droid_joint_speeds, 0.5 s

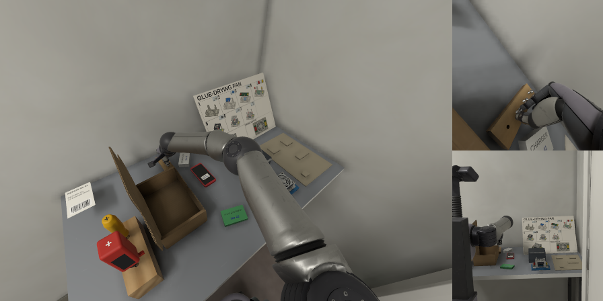R joints 98 12 53 53 -80 -34 32, 686 -36 36, 0 0 -100, 97 24 0, 0, tips 12 28 105, 14 46 106, 5 37 60, -8 34 54. Torso joints 717. Base. Head -27 44. Camera 125 -39 594, 64 -33 -70, -46 -89 0

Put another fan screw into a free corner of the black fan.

[0.05, -0.01, 0.01, 0.01, 0.03, -0.05, -0.01, 1.00, 0.000, 0.000, 0.000, 0.000, 0.000, 0.000, 0.000, 0.000, 0.000, 0.000, 0.000, 0.000, 0.000, 0.000, 0.000, 0.000, 0.00, 0.00]
